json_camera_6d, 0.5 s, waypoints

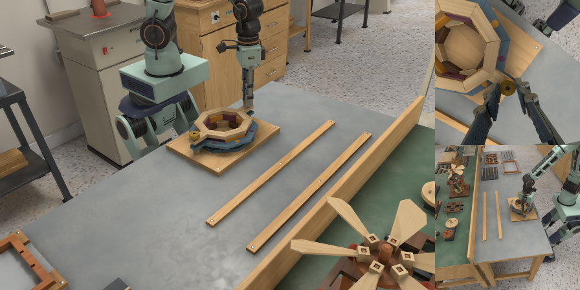R 98 -155 1208, 4 83 56, -13 -55 82, 30. Base. Camera 662, -5 -82 -56
{"arm": {"position": [0.098, -0.155, 1.208], "rotation": [-0.990, 0.108, -0.089, -0.134, -0.553, 0.823], "gripper": 0.030}, "base": [0.000, 0.000, 0.000]}

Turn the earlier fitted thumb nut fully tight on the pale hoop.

{"arm": {"position": [0.098, -0.154, 1.207], "rotation": [-0.995, 0.085, -0.049, -0.088, -0.553, 0.828], "gripper": 0.046}, "base": [0.000, 0.000, 0.000]}
